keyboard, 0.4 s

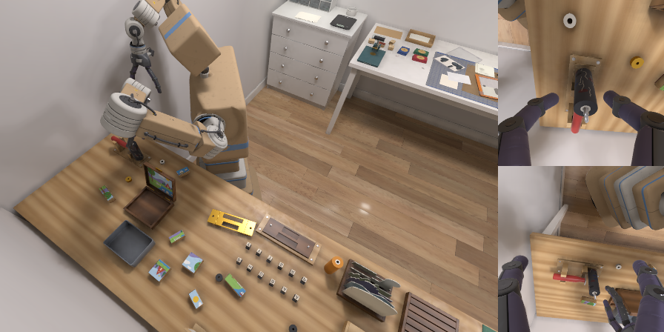R -450 701 939, -8 98 -18, 92 0 -40, 126, tips 0 -74 146, 0 74 147. L -455 811 695, -25 96 9, -34 0 -94, 55, tips 0 36 146, 0 -35 147. Base. Camera 945, 2 81 58, 100 -3 0

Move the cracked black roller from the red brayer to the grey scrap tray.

L> a32 r22 w6 i1 j3 x1
